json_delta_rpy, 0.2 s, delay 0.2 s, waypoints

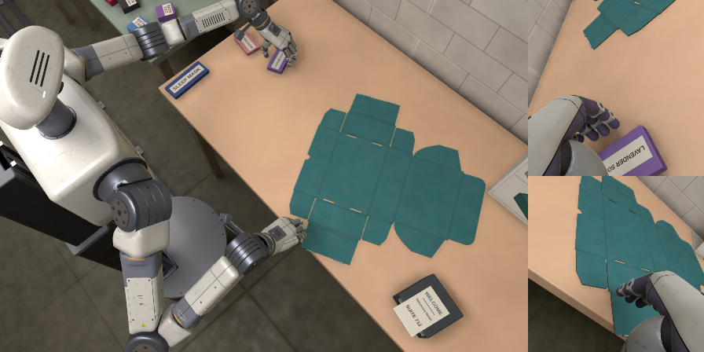R 277 -408 885, 0 0 -100, 100 0 0, 96, tips 15 -12 123, 21 106 124, 4 106 125, -13 107 122, -28 104 102. L 704 74 833, 0 0 -100, -40 92 0, 74, tips 15 -2 124, 21 -91 125, 4 -91 125, -13 -92 122, -27 -92 108. Camera 140 -618 1933, 20 33 -92, 75 -66 -7

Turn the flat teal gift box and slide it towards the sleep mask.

{"right": {"position": {"x": 0.0, "y": 0.1, "z": 0.3}}, "left": {"position": {"x": -25.9, "y": -25.6, "z": 45.6}, "rotation": {"roll": -0.1, "pitch": 0.0, "yaw": 0.1}, "thumb": {"thumb_x": 0.1, "thumb_y": 0.0, "thumb_z": 0.0}, "index": {"index_x": -0.1, "index_y": -0.8, "index_z": -0.1}, "middle": {"middle_x": 0.0, "middle_y": -0.1, "middle_z": 0.0}, "ring": {"ring_x": 0.1, "ring_y": -0.4, "ring_z": -0.1}, "little": {"little_x": -0.2, "little_y": -1.2, "little_z": 0.0}}}
